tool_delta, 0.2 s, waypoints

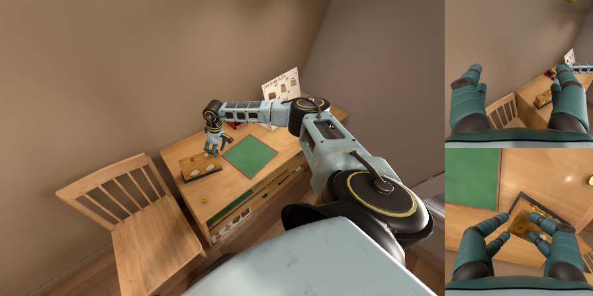R -30 543 466, 0 100 0, -57 0 -82, 30, tips 18 -23 131, 19 23 131, -19 23 131, -19 -23 131. L -375 112 132, 7 14 99, 100 1 -7, 112, tips 19 66 131, 19 -66 131, -19 -66 131, -19 66 131. Base. Head -33 48. Camera 674, 0 75 66, 100 0 0

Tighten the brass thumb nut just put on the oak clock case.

R483498500500500519499t500501500i500500499m500500500r500500500 L500500500 B500500500
